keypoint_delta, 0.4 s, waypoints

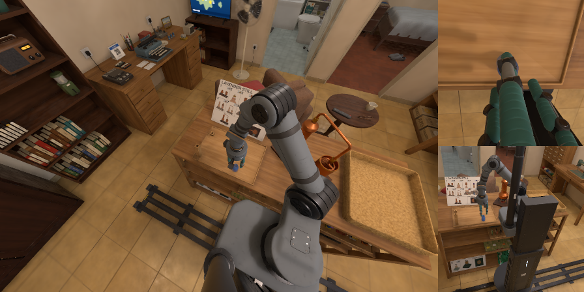R 100 767 367, 9 99 4, 92 -10 37, 50. Base. Camera 1660, 0 85 53, 100 0 0

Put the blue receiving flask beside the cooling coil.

R500523498500500501500501501 B500500500
